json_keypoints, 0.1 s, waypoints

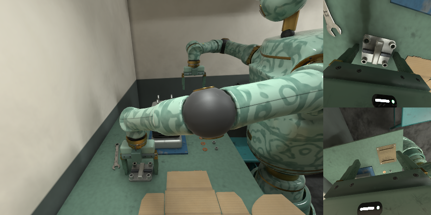R 398 -296 181, 0 0 -100, -99 -16 0, 104. L 571 223 13, -1 0 -100, -99 -15 1, 98. Base. Camera 380 678 458, 20 -90 -38, -98 -19 -6
{"right": {"points": [398.7, -296.6, 301.1, 459.2, -286.7, 180.9, 337.0, -305.9, 181.4]}, "left": {"points": [571.5, 223.8, 133.0, 512.6, 214.5, 13.3, 629.2, 232.2, 12.6]}, "base": [0.0, 0.0, 0.000]}

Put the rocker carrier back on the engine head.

{"right": {"points": [399.5, -296.6, 301.1, 459.2, -286.2, 180.4, 337.0, -306.4, 181.8]}, "left": {"points": [570.8, 223.7, 133.1, 532.4, 217.2, 13.1, 609.4, 229.6, 13.1]}}
